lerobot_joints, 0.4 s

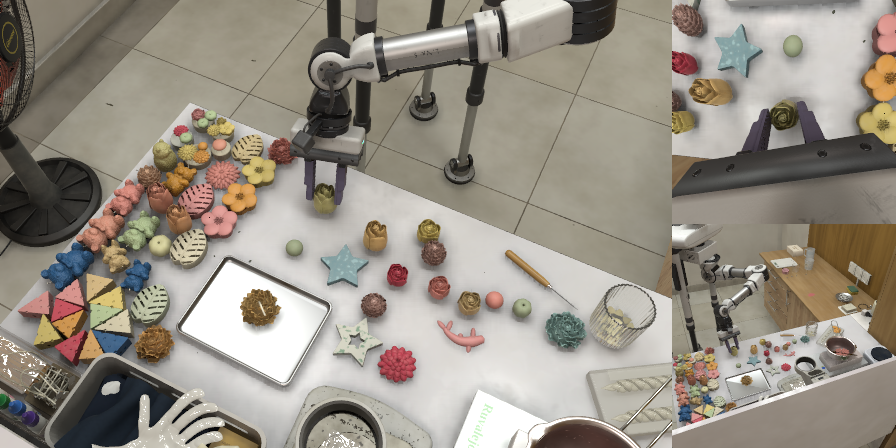R joints -5 103 97 113 105 74 -82, 608 -398 793, 36 -19 -91, -50 -86 -2, 37. Torso joints 506. Camera 1210 -548 1681, -51 14 -85, 30 95 -2
{"j1.pos": -4.7, "j2.pos": 103.1, "j3.pos": 97.4, "j4.pos": 112.6, "j5.pos": 104.8, "j6.pos": 74.5, "j7.pos": -81.5, "grip.pos": 34, "t1.pos": 506.5}

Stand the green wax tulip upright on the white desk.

{"j1.pos": -4.7, "j2.pos": 103.1, "j3.pos": 97.4, "j4.pos": 112.7, "j5.pos": 104.9, "j6.pos": 74.4, "j7.pos": -81.6, "grip.pos": 50, "t1.pos": 506.5}
